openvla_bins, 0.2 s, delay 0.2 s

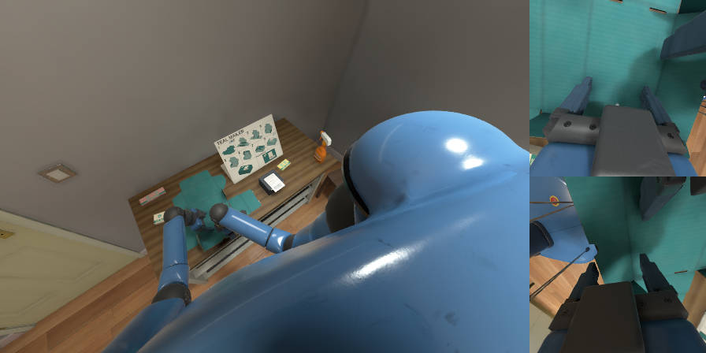R -175 261 871, 0 54 84, -54 -71 46, 76. L -295 234 909, 31 34 89, 54 70 -46, 89. Base. Camera 908, 0 -55 -84

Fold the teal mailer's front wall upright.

128 129 128 128 128 128 207 128 128 128 128 128 128 242 128 128 128
